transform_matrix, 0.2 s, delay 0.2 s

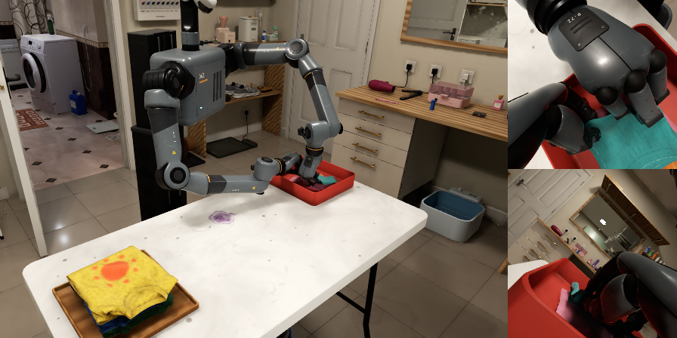R 448 142 60, 33 58 -75, 24 71 66, 0, tips 17 41 122, 24 57 124, 6 57 124, -14 43 56. L 522 108 58, 24 61 -75, 33 68 66, 0, tips 17 -43 121, 25 -58 124, 6 -56 124, -14 -43 57. Base. Camera 796 -1238 735, -33 84 -43, 92 38 4
right matrix: -0.911 0.242 0.334 0.448 0.400 0.713 0.576 0.142 -0.098 0.658 -0.747 0.060; gripper: 0.000; thumb: 0.017 0.041 0.122; index: 0.024 0.057 0.124; middle: 0.006 0.057 0.124; ring: -0.014 0.043 0.056
left matrix: -0.913 0.329 0.242 0.522 0.406 0.679 0.611 0.108 0.037 0.656 -0.754 0.058; gripper: 0.000; thumb: 0.017 -0.043 0.121; index: 0.025 -0.058 0.124; middle: 0.006 -0.056 0.124; ring: -0.014 -0.043 0.057
base: 0.000 0.000 0.000

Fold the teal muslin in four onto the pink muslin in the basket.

right matrix: -0.912 0.248 0.327 0.448 0.399 0.722 0.565 0.140 -0.096 0.646 -0.757 0.059; thumb: 0.018 0.051 0.119; index: 0.024 0.050 0.122; middle: 0.006 0.051 0.121; ring: -0.013 0.043 0.057
left matrix: -0.916 0.328 0.230 0.522 0.399 0.691 0.603 0.107 0.039 0.644 -0.764 0.057; gripper: 0.001; thumb: 0.018 -0.050 0.119; index: 0.024 -0.052 0.122; middle: 0.006 -0.052 0.121; ring: -0.013 -0.042 0.057
